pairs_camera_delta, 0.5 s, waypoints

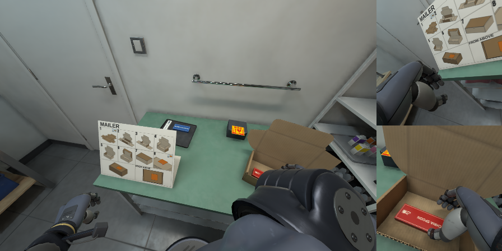R 432 236 577, -29 51 81, 56 -60 58, 58, tips 15 10 125, 21 83 125, 4 83 125, -13 84 122, -27 86 109. L -331 294 449, -9 57 81, 37 78 -51, 18, tips 15 -30 124, 21 -63 125, 4 -63 125, -12 -64 122, -27 -66 109. Base. Head -34 42. Camera 1441, 0 -74 -67

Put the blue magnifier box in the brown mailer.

R: position x=-77 y=-69 z=+6 rotation rx=+1.3 ry=+2.3 rz=-4.0 grip=+1 thumb thumb_x=+0 thumb_y=+0 thumb_z=+0 index index_x=+0 index_y=+1 index_z=+0 middle middle_x=+0 middle_y=+1 middle_z=+0 ring ring_x=+0 ring_y=+0 ring_z=+0 little little_x=+0 little_y=+0 little_z=+0 | L: position x=+0 y=+0 z=+0 grip=+1 thumb thumb_x=+0 thumb_y=+0 thumb_z=+0 index index_x=+0 index_y=+0 index_z=+0 middle middle_x=+0 middle_y=+0 middle_z=+0 ring ring_x=+0 ring_y=-1 ring_z=+0 little little_x=+0 little_y=+0 little_z=+0 | base forward=+0 left=+0 turn_left=+0.0
